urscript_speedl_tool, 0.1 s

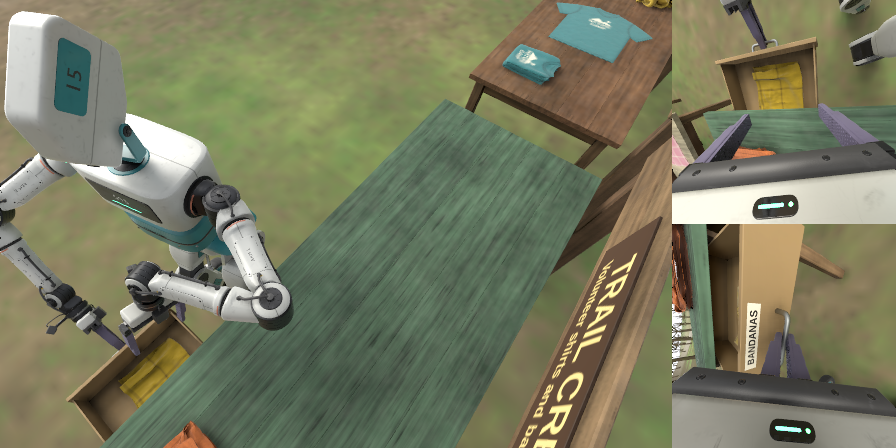R -697 1260 247, 59 65 -49, -50 76 41, 10. L -469 1003 238, -20 95 -24, 60 31 73, 126. Base. Camera 1965, 2 86 51, 100 -2 0

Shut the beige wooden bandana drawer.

speedl(in_tool([0.000, -0.076, 0.091, 0.00, 0.00, 0.00]), a=5) # right
rq_move(254) # right
speedl(in_tool([0.000, 0.000, 0.000, 0.00, 0.00, 0.00]), a=5) # left
rq_move(4) # left
set_base([0.000, 0.000, 0.00])
